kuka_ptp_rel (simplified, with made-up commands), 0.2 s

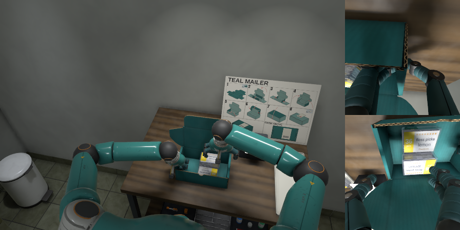R joints 93 44 -64 98 66 -89 -19, 560 -66 923, 33 1 -94, -2 100 0, 103, tips 0 -61 145, 12 59 147, -12 59 147. L joints 79 51 -67 109 49 -79 -12, 540 114 833, 45 -3 -89, 0 100 -3, 4, tips 0 10 145, 12 -10 146, -12 -10 146. Torso joints 443. Base. Camera -189 -107 1791, 72 23 -65, 26 -96 -6

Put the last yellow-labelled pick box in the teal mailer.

R: PTP_REL {A1 -2.16, A2 7.94, A3 0.16, A4 7.09, A5 -1.12, A6 2.14, A7 -0.15}
R: GRIP(103.2)
L: PTP_REL {A1 -0.04, A2 0.14, A3 0.04, A4 0.12, A5 0.01, A6 0.05, A7 0.00}
L: GRIP(0.0)
